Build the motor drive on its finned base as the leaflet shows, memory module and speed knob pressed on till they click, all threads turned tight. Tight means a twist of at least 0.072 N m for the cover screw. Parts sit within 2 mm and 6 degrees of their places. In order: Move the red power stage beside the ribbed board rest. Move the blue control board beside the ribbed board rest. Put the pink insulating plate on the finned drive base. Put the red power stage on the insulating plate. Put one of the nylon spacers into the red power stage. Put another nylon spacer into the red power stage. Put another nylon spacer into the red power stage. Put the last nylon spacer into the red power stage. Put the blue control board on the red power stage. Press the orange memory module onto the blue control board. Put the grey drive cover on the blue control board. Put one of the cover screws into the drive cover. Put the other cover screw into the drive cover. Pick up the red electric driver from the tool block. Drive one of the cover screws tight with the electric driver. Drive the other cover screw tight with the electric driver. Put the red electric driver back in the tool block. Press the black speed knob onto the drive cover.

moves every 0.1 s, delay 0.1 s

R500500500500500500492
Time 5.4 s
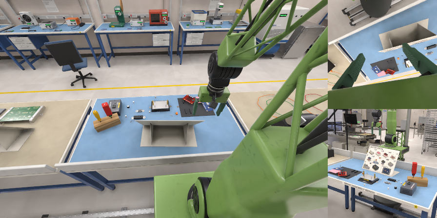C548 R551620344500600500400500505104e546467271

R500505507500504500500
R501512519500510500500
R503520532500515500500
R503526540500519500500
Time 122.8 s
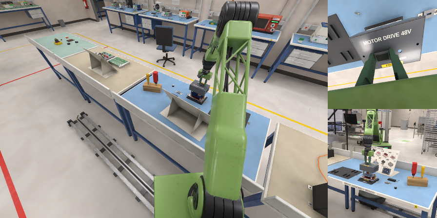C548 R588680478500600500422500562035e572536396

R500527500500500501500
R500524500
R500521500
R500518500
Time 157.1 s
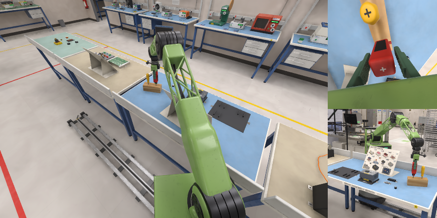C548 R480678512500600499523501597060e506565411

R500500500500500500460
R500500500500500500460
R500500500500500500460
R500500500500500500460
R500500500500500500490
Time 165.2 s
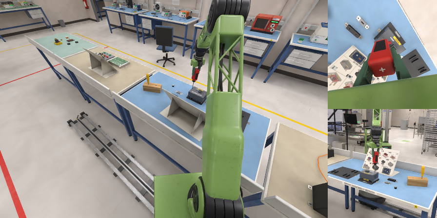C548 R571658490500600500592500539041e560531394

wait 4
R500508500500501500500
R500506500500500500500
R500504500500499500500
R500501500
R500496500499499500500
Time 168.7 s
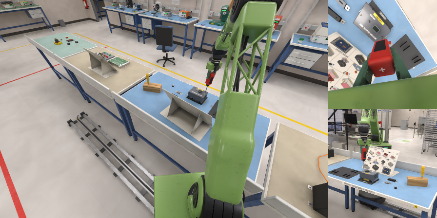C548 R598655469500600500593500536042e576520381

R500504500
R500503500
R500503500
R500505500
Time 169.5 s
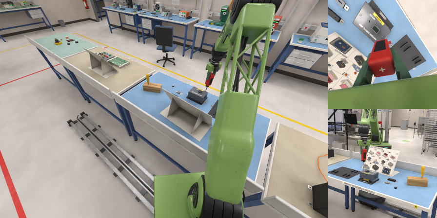C548 R598657469500600500593500536041e576521382

hold
R500509500
hold
hold
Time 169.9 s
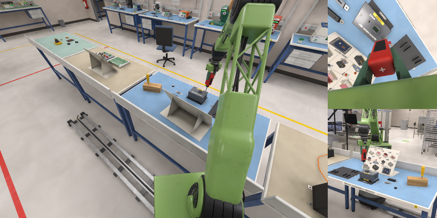C548 R598657469500600500593500536041e576521382

hold
hold
hold
hold
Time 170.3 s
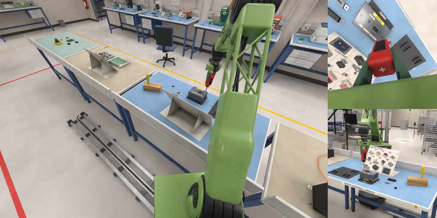C548 R598657469500600500593500536041e576521382

R500509500
hold
hold
hold
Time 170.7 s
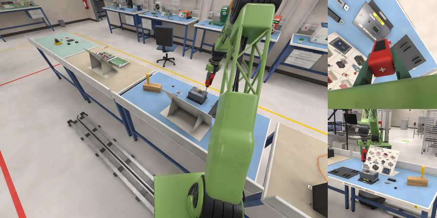C548 R598657469500600500593500536041e576521382

hold
hold
hold
R500509500
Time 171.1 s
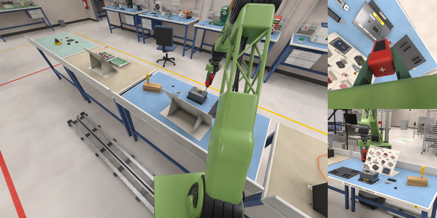C548 R598657469500600500593500536041e576521382

hold
hold
hold
hold
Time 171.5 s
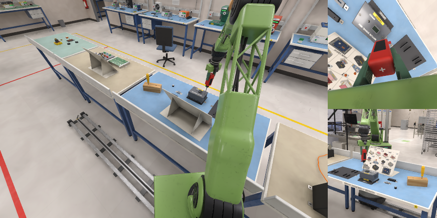C548 R598657469500600500593500536041e576521383

hold
R500508500
hold
hold
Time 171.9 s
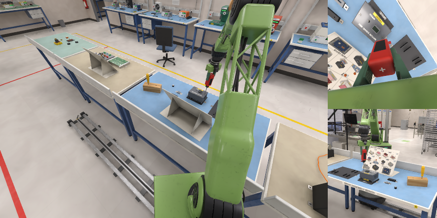C548 R598658469500600500593500537042e576521383

hold
hold
R501509500
hold
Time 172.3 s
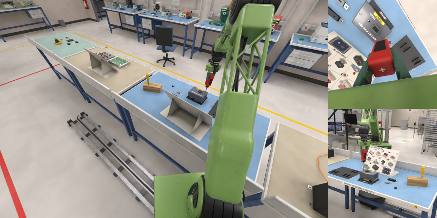C548 R597658469500600500592500538041e576521383

R501508500
hold
hold
R500507500499501500500
R500505500499500500500
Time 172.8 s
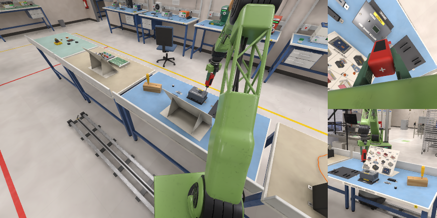C548 R598658470500600500593500538041e576521383

R500503499500499500500
R500500499
R500495500
R500490500
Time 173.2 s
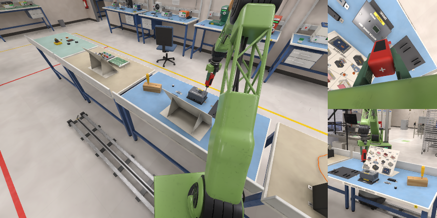C548 R597658469500600501592500539042e576521382

R500490499
hold
hold
hold
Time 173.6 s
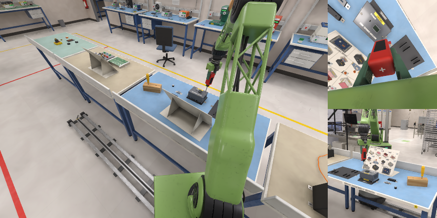C548 R598655469500600500592500539042e576520381

hold
R495491502500499500500
R488483505500497500500
R476482508500495499500
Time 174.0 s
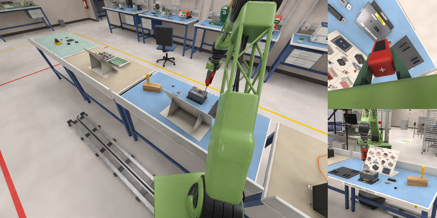C548 R596653470500600500592500540042e575519380

R465488512500493499500
R456494516500492500500
R451497517500491500500
R450499518500490500500
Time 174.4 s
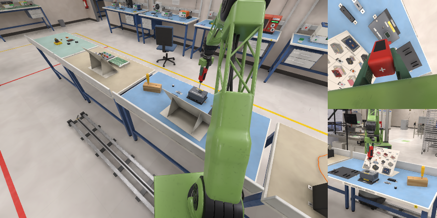C548 R579648475500600500587500550042e566518381

R449499519500490501500
R449500518500490501500
R449500518500490500500
R449499518500491500500
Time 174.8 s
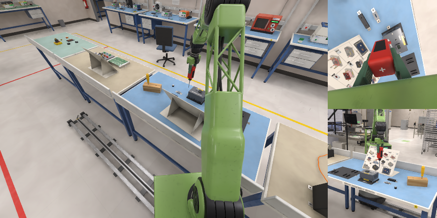C548 R557649484500600500578500563042e553522386

R450499518500491500500
R450500518500490500500
R449499518500490500500
R449499518501490501500
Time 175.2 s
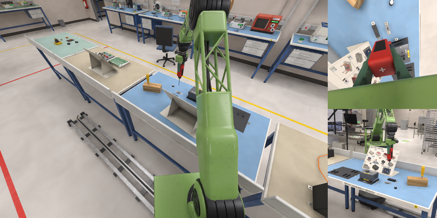C548 R534648492501600499567500574042e540527391

R450500518501490501500
R450499518500491500500
R449499517500491500500
R449500518501490500500
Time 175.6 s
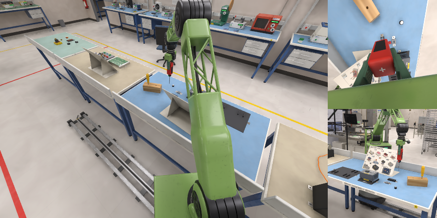C548 R514648499500600499557500582042e528535396

R450500518500490500500
R451503517500491500500
R455507516500491501500
R466512512500493501500
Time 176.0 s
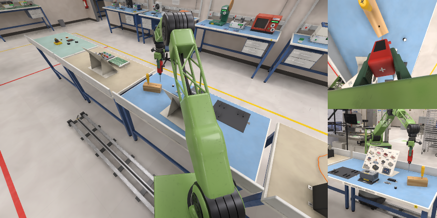C548 R489649508501600500543500590042e515545401

R477518509501496500500
R488521504501498500500
R495519501
R500511500
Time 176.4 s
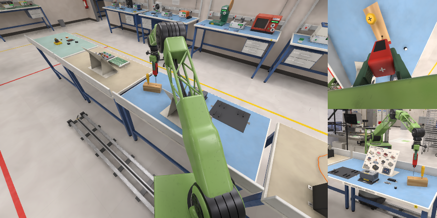C548 R480658511500600500537500593042e508555406

hold
hold
R500499500
hold
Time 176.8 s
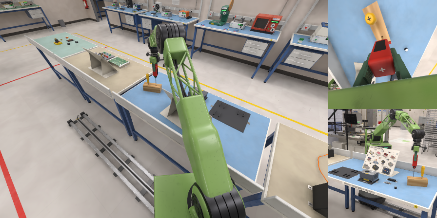C548 R480660511500600500537500593042e507556406

hold
R500502499
R500506500
R500508500
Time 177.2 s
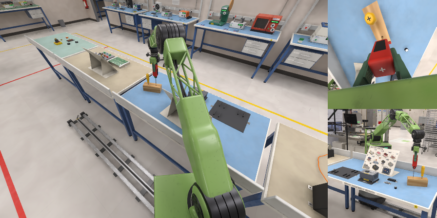C548 R480661511500600500537500593042e507556407

R500508500
R500510499
R500514499
R500518500
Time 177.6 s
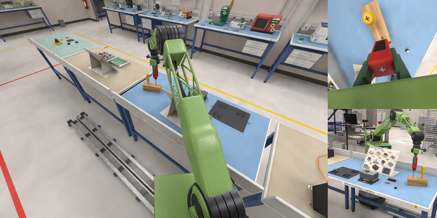C548 R480666511500600500537500593042e507558408

R500520500
R500519500
R500515500
R500508500
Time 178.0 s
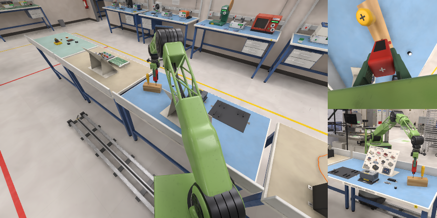C548 R480674511500600500537500593042e507562409

hold
hold
hold
R500500500
R500502500
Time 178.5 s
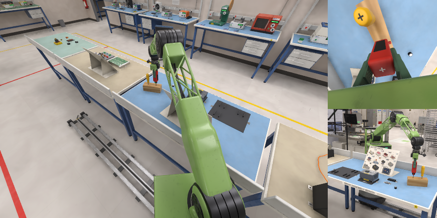C548 R480676511500600500537500593042e506563410

R500503500
R500503500
R500502500
hold
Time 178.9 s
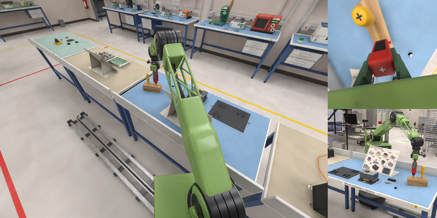C548 R480678511500600500537500593042e506564411

hold
hold
R500500500500500500518
hold
hold
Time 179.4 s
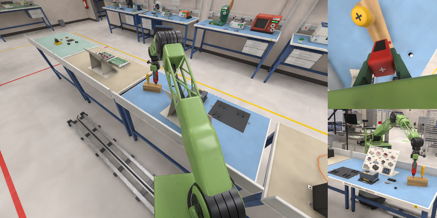C548 R480678511500600500537500593045e506564411

hold
hold
hold
hold
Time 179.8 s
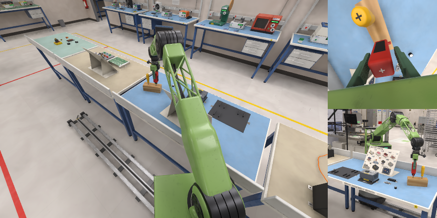C548 R480678512500600500537500593060e506564411

hold
hold
R500486500
R500471500
R500463499
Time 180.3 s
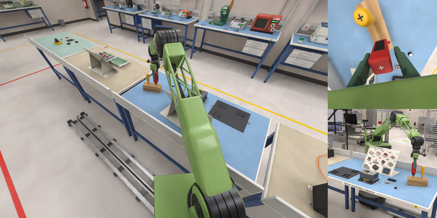C548 R480674511500600500537500593060e507563410

R500466500
R500480500
hold
hold
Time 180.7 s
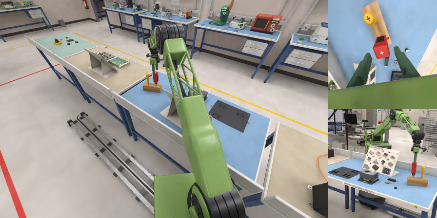C548 R480662511500600500537500593060e507557407

hold
hold
R504490502501502500476
R510481505502505501500
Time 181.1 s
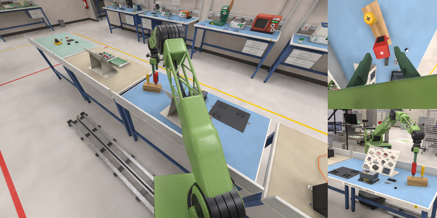C548 R480662511500600500538500593060e507557407

R521480509505510503500
R531487514508515504500
R540493518510520506500
R545496521511523508500
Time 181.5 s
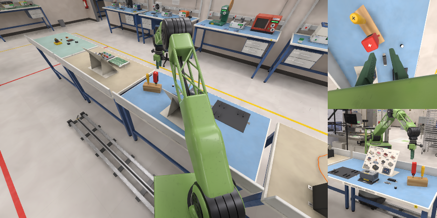C548 R491655516496599510554494584036e514551405

R548499523511524510500
R548500522511523511500
R544501520510521511500
R539505518508519510500
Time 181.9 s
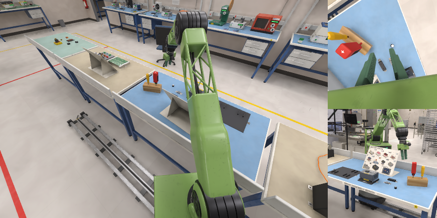C548 R512654526488595529581493558036e529545404

R531515514506515508500
R523524510505511507500
R514536507503507505500
R509546505502503502500
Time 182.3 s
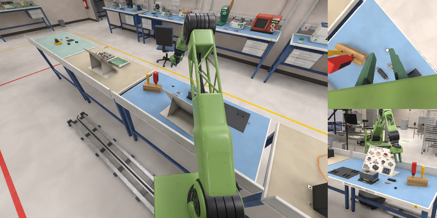C548 R525662532484590539592500539036e539547406

R504551502501501501500
R501552500
R500552500
R499552500
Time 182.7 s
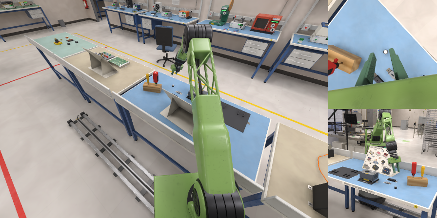C548 R526685532483590540593501537036e540558413

R499550500
R500545500
R500535500
R500524499
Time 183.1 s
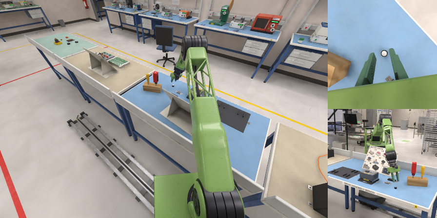C548 R526706532483590540593501537036e540572419

R500512500
R500504500
hold
hold
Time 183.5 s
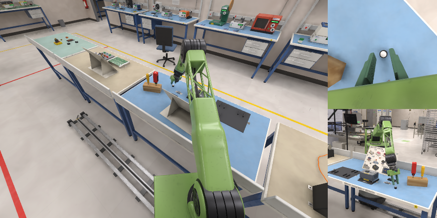C548 R526711532483590541593500537036e540577421

R500511500
R500522500501501500500
R500522500
R500514499
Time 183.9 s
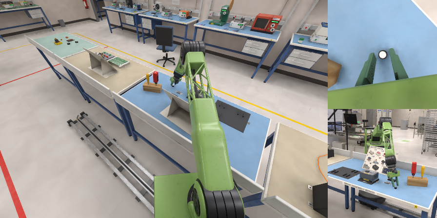C548 R526717532484590541593500536036e540580422

R500506500
hold
hold
hold
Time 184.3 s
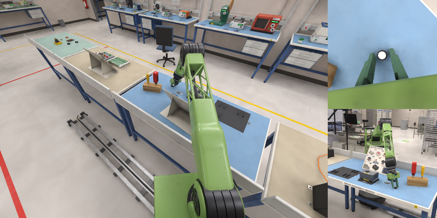C548 R526720532484589542593500536036e540582423

R500500500500500500464
hold
hold
hold
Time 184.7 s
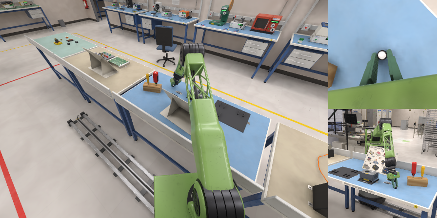C548 R526720532484589542593500536023e540582423

hold
hold
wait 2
R500486500
R500470500
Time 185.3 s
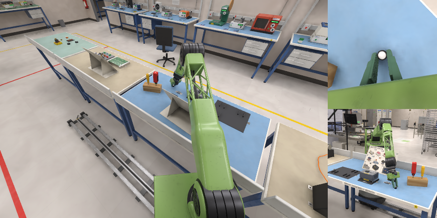C548 R526719532484589542593500536023e540582423

R500457499
R500453499
R503450498
R506451494
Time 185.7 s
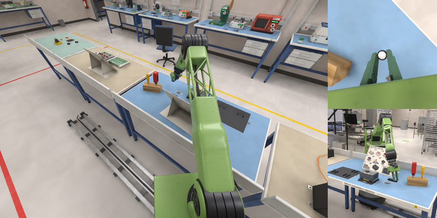C548 R526700532484589542593500536023e540570418

R512461490
R519471484
R528481477
R535488472
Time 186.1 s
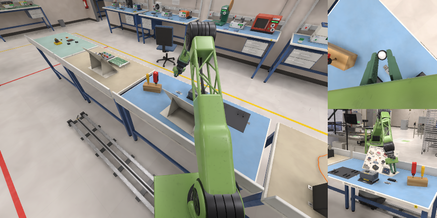C548 R533683526484589542593500536023e543556411

R539495468
R541499466
R541500465
R541501465
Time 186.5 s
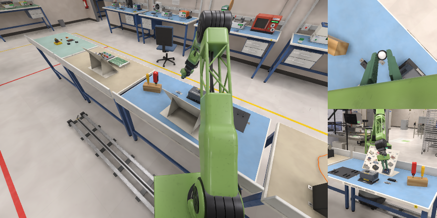C548 R550681512484589542593500536023e554544404

R541500466
R541501465
R539504467
R536509470
